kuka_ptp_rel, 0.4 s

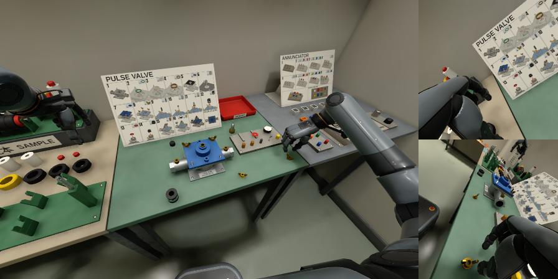R joints 15 63 1 91 100 -93 -69, 507 -416 54, 1 1 -100, 18 98 1, 11, tips 17 27 124, 25 65 125, 6 44 75, -13 40 67. L joints 69 106 -57 113 -96 66 -134, 521 327 235, 0 0 -100, -97 -26 0, 46, tips 17 -4 124, 27 -89 125, 6 -44 75, -13 -40 66. Torso joints 628. Base. Head -8 45. Camera 131 -12 535, 70 -10 -71, -14 -99 0

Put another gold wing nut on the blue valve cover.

R: PTP_REL {A1 -0.21, A2 0.00, A3 0.16, A4 -0.31, A5 0.00, A6 -0.09, A7 -0.45}
R: GRIP(11.1)
L: PTP_REL {A1 0.04, A2 -0.09, A3 0.03, A4 0.00, A5 -0.06, A6 0.10, A7 0.07}
L: GRIP(46.3)
